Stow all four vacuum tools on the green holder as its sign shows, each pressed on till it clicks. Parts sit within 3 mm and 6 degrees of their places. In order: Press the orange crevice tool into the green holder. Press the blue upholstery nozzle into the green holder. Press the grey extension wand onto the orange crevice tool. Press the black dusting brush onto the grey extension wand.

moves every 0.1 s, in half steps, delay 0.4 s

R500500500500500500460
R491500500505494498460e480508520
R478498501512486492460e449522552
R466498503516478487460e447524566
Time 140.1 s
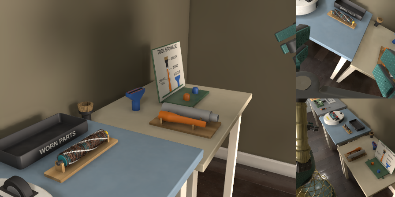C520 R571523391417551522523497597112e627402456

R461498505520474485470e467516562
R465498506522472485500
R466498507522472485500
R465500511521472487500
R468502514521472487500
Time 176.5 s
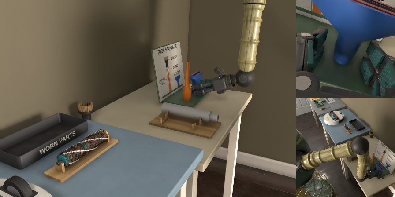C520 R563606585414534539541500591069e625467571

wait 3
R532488486
R562474477498500499500
R572466490490500498500e548454501
R568466510479498493500
R553470534471498492500
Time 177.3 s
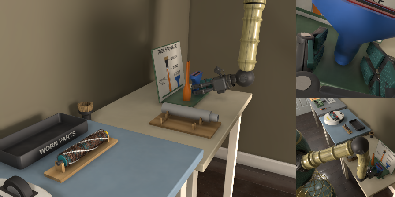C520 R563605585414534539541500591069e625466571

R540474548465500491500
R533474554463500490500
R526470551464502489500
R515464541464506487500e562448479
R499456532467508486500e551448472
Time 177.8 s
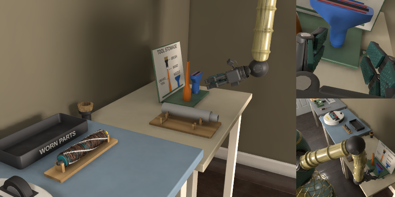C520 R580597585415542533541512591069e640453571

R479446517470512483500e541446466
R466440507473518482500
R450434494475522483500
R437430484476522481500
R430430476478524480500
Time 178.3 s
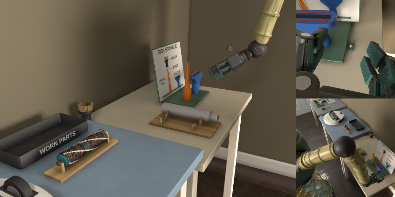C520 R585589598422560518547537580069e660439567

R431432474482526481500
R435442474486528481500
R447454472486530481500
R455464472488530482500
R465474476490530483500
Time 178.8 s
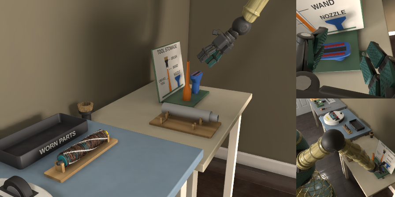C520 R571571596437576517568543559069e667427557

R472482479494532484500
R478490480495532482500
R486496481496532483500
R495504482498534484500
R498508484498534484500
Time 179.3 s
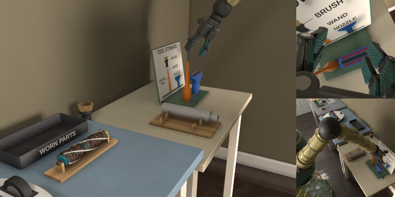C520 R558559590457588522588535531069e655419545

R501510483498534484500
R505514485500534485500
R506516485500534485500e446512468
R505516485500534485500e461516485
R506518485500534485500e464520497
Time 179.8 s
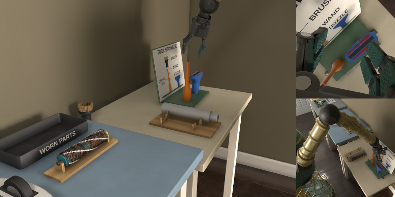C520 R554559585480594529598521500069e635415528

R509526489500534485500e455524498
R509538493500532485500e455532509
R511552505500520489500e468540530
R511558514500510496500
R510538511
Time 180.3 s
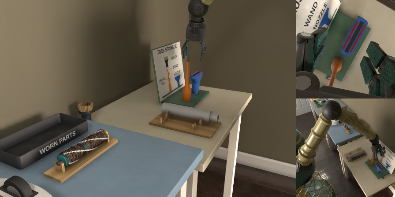C520 R556563581504595532594507467069e621418521

hold
R499496497
hold
hold
hold
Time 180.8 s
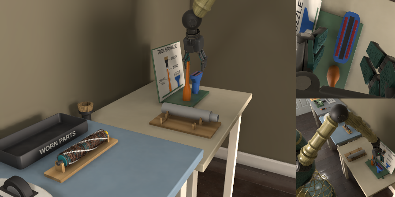C520 R559575583517594530587500451069e612426526

R501500498
hold
R500500500
hold
hold
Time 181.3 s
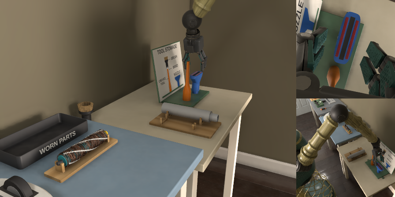C520 R558575582517594530588500452069e612426526

hold
R507526509
R513552521
R514560523498502499500
R512548518
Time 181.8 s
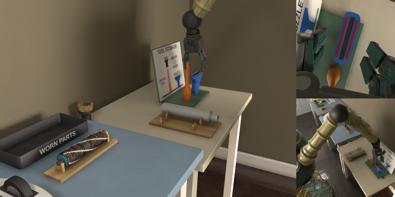C520 R559575582516594530588500452069e612426526

R509528508
R504510502
hold
R500500500
R500500500501500498460
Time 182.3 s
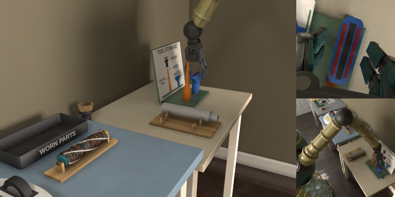C520 R562588587517594529587499451069e608433531

R501500498501500498460
R501498498500500500460
R500498500500500500460
R500498500500500500490
R500498500502500501490
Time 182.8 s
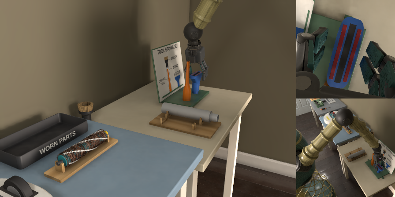C520 R562588587518594530587499451062e607435531

R500498500502500501490
hold
hold
hold
hold
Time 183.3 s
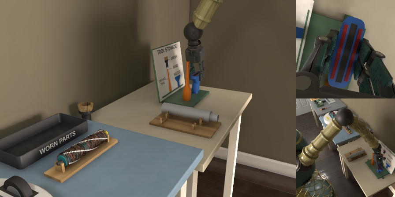C520 R562588587517594530587499451037e607435531

R500514500
R500530500
R500542500
R500544500
R503538499
hold
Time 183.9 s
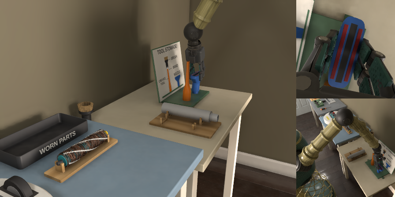C520 R562589587517594529587499451037e607435532

hold
R505520498
R505506498
R505500498
R505496498
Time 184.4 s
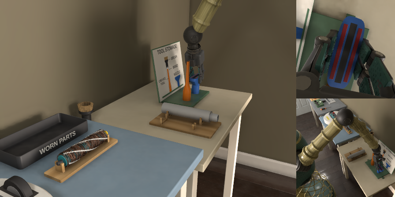C520 R561592587517593531587501451037e603437531

R505494498
hold
hold
R503494497499500497533
hold
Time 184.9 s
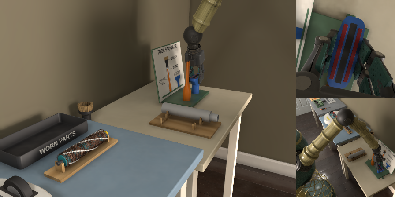C520 R561592588517594531587500451037e604437530

R502496496498500499500
R501502498
hold
hold
hold
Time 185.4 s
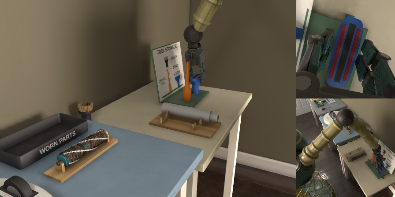C520 R562591587517594530587500451063e605436531

hold
hold
R494466489
R486432477500498500500e528458475
R480420472499488497500e536456478
R475432472496478494500e535466494
